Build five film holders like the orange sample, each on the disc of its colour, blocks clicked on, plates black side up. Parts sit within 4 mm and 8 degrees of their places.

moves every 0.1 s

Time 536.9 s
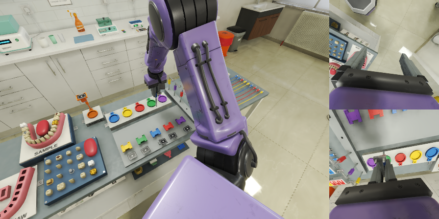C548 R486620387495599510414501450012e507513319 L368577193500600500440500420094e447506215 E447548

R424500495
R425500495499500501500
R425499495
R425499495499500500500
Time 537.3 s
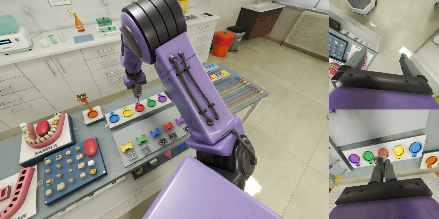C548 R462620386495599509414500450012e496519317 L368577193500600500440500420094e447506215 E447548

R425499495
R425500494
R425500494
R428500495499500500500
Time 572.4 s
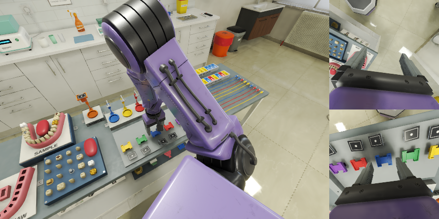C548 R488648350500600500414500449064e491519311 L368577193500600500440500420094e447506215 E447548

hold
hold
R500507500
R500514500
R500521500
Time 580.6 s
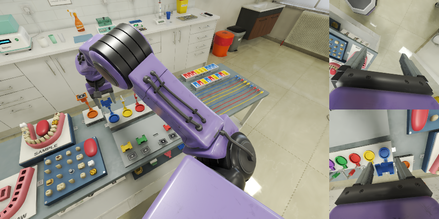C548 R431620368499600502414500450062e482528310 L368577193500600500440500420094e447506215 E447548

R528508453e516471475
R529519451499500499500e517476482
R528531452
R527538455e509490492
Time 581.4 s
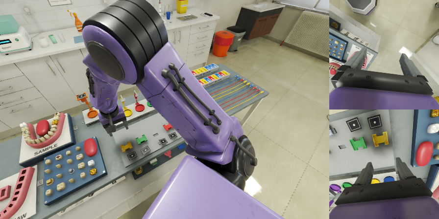C548 R448637340500600501413500450065e487518302 L367577193500600500440500420094e447506215 E447548

R521536465
R516527474
R510516484
hold
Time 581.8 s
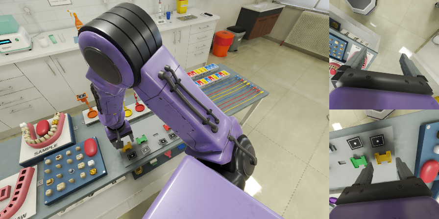C548 R453647330500600500414500449065e486520302 L368577193500600500440500420094e447506215 E447548

R502503497
hold
hold
hold
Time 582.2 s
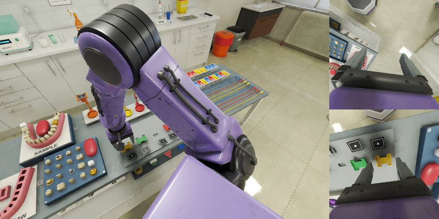C548 R454648330500600500414500449065e485520302 L368577193500600500440500420094e447506215 E447548

R500507500
R500515500500501500500
R500521500
R500522501
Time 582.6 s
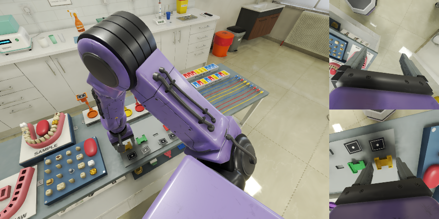C548 R454652330500600500414500450065e484523304 L368577193500600500440500420094e447506215 E447548

R500516501
hold
hold
R501501499500500500470
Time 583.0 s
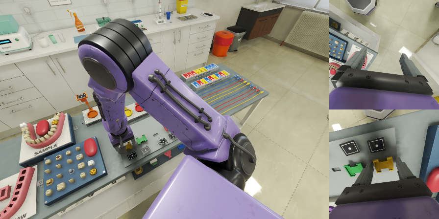C548 R454656330500600500414500450065e482525305 L368577193500600500440500420094e447506215 E447548

hold
hold
R500500500
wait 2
R500490500
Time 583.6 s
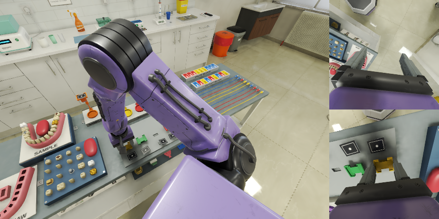C548 R454656330500600500413500450048e482525305 L368577193500600500440500420094e447506215 E447548

R500480501
R500466505
R500458512501500500500
R499453526
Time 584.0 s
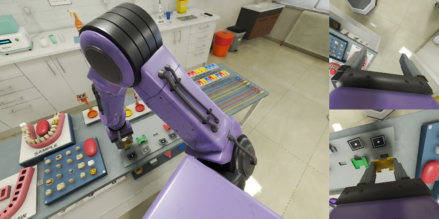C548 R454646332500600500414500450048e486520303 L368577193500600500440500420094e447506215 E447548

R498453540501500500500
R498454551501500500500
R497455556
R498456557
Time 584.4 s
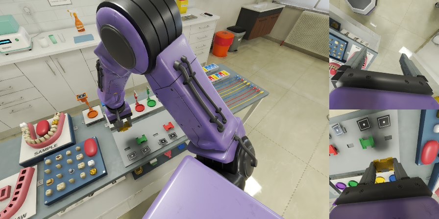C548 R453631347499600501414500450048e492515304 L368577193500600500440500420094e447506215 E447548

R498456556501500501500
R497458557
R494462559502500501500
R489473561
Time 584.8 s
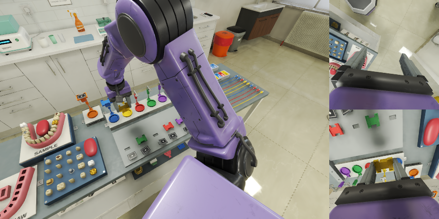C548 R452618365498600502414500450048e497515311 L367577193500600500440500420094e447506215 E447548

R484485562
R483495554
R485501543
R490503526
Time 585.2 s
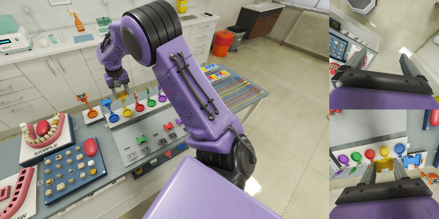C548 R447616381499600502414500450048e495522320 L368577193500600500440500420094e447506215 E447548

hold
hold
hold
hold
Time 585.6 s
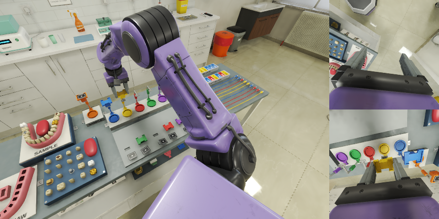C548 R446616383498600503414500450048e494524323 L367577193500600500440500420094e447506215 E447548

hold
R499503499499500499500
R499505498499500498500
R499508498
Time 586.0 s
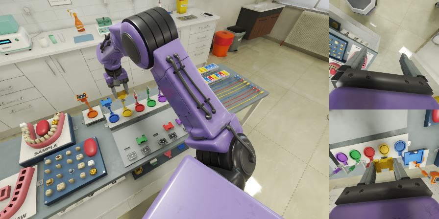C548 R446617383500600502414501450048e493525323 L368577193500600500440500420094e447506215 E447548

R499509499
R499510500
R500510500
R500508500
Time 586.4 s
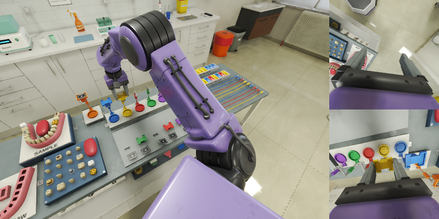C548 R445620383500600502414501450048e492527323 L368577193500600500440500420094e447506215 E447548

hold
hold
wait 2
R500506500
R500510500
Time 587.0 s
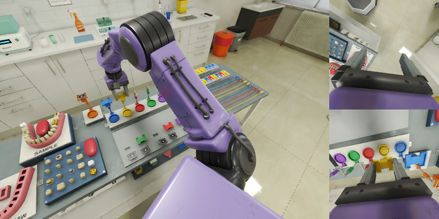C548 R445621383500600502414501450048e492527324 L367577193500600500440500420094e447506215 E447548

R500513500
R501516500
R501518501
R501519501
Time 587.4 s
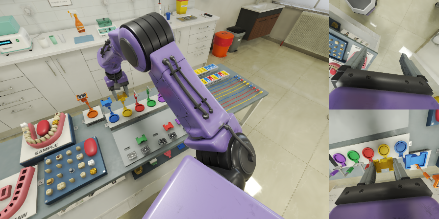C548 R445621384499600503414501450048e491527325 L367577193500600500440500420094e446506216 E447548

R501520501
R501518501
R501512500
R501504500
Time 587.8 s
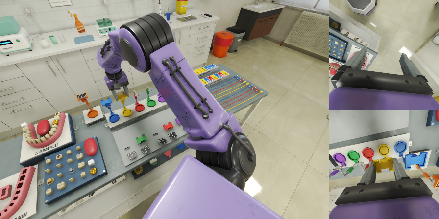C548 R445621384499600503414501450048e491528325 L367577193500600500440500420094e446506216 E447548

R501497500
R501491500
R501490499
hold
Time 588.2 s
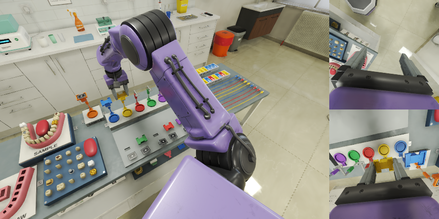C548 R446619383500600502414501450048e493526323 L368577193500600500440500420094e447506214 E447548

hold
hold
hold
hold
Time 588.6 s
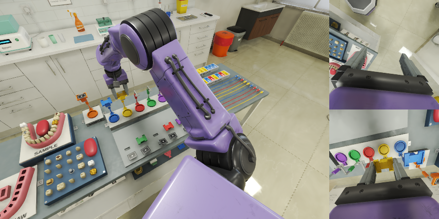C548 R445618383500600503414501450048e493526323 L368577193500600500440500420094e447506215 E447548

R501503500
R501506500498500499500
R501507500
R500507500499500499514
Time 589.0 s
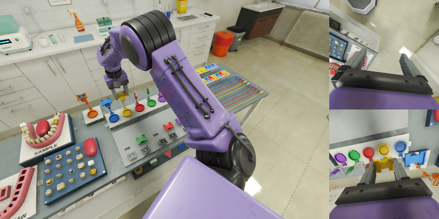C548 R445619383500600502414501450048e492526324 L368577193500600500440500420094e447506215 E447548

hold
hold
R501500499499500500500
hold
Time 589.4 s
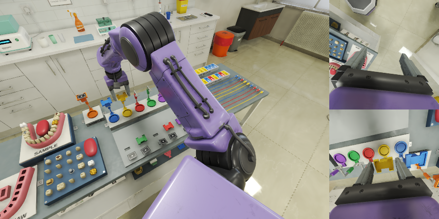C548 R445621383500600501414501450062e492527324 L368577193500600500440500420094e447506215 E447548

hold
hold
R506498490
R512496479e504482482
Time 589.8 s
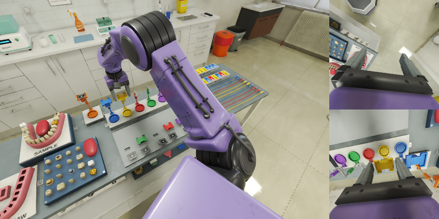C548 R446621382500600501414501450062e492527324 L368577193500600500440500420094e447506215 E447548

R521496466
R528498458500500500503
R539507460
R549516467
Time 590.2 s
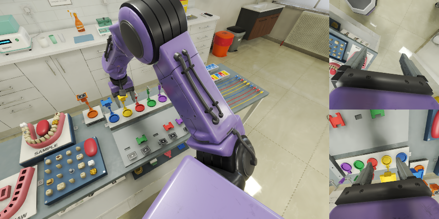C548 R455621370500600501414500450065e496518316 L368577193500600500440500420094e447506215 E447548

R557526477
R560531485
R561534489
R561535490
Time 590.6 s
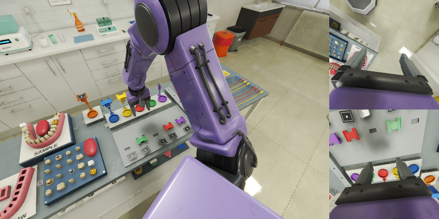C548 R474630365500600501414500450065e502514315 L367577193500600500440500420094e447506215 E447548

R561534490
R561534490
R561534490
R559533491499500500500
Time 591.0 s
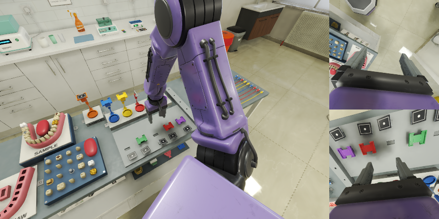C548 R493641362500600501414500450065e510514321 L368577193500600500440500420094e447506215 E447548

R551528492
R539522494
R524514496
R512507497500500499500
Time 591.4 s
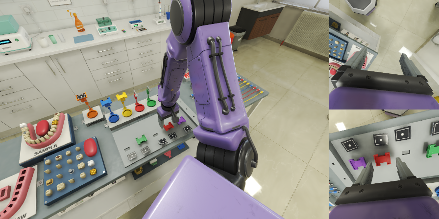C548 R505648360499600500414499450065e516516328 L367577193500600500440500420094e447506215 E447548

hold
hold
hold
hold
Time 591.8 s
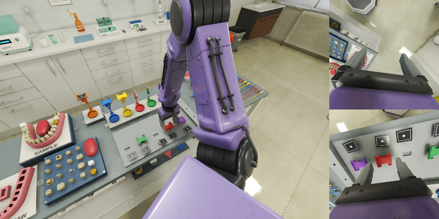C548 R506648360500600500414500450065e516516328 L368577193500600500440500420094e447506215 E447548

R500507501
R500514501
R500521501
R500522500
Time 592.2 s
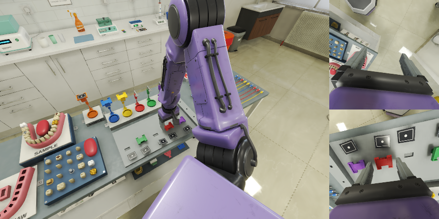C548 R506652360500600500414500450065e515519331 L368577193500600500440500420094e447506215 E447548

R500516500
hold
hold
R500500500500500500470
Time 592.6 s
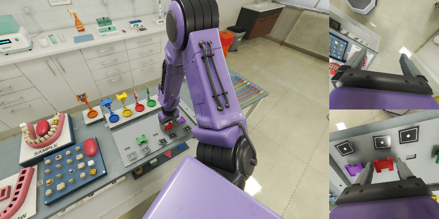C548 R506656360500600500414500450062e514521333 L368577193500600500440500420094e447506215 E447548

R500500500
hold
hold
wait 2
R500490500
